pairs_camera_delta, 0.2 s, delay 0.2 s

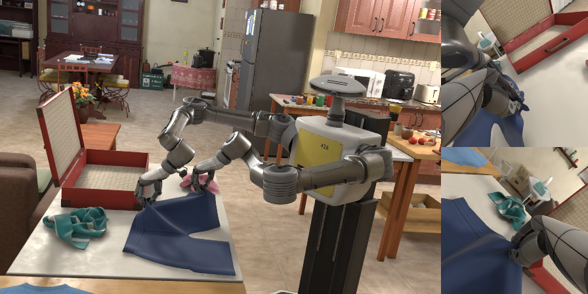R -270 209 1568, -15 92 36, -96 -5 -27, 1, tips 18 46 132, 24 63 135, 7 64 135, -11 59 131. L -72 160 1640, -13 91 40, 99 8 14, 0, tips 18 -47 133, 26 -60 136, 6 -59 136, -12 -53 132. Base. Camera 762, 11 -95 -29

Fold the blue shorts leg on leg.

R: position x=+4 y=-13 z=-32 rotation rx=+2.4 ry=+1.0 rz=+1.0 grip=-1 thumb thumb_x=+1 thumb_y=+12 thumb_z=-5 index index_x=-1 index_y=-9 index_z=-3 middle middle_x=-1 middle_y=-4 middle_z=-2 ring ring_x=+0 ring_y=+0 ring_z=+0 | L: position x=+8 y=-17 z=-52 rotation rx=+2.3 ry=+0.2 rz=+0.4 thumb thumb_x=+1 thumb_y=-16 thumb_z=-7 index index_x=-4 index_y=+14 index_z=-5 middle middle_x=-1 middle_y=+6 middle_z=-4 ring ring_x=+0 ring_y=+0 ring_z=+0 | base forward=+0 left=+0 turn_left=+0.0
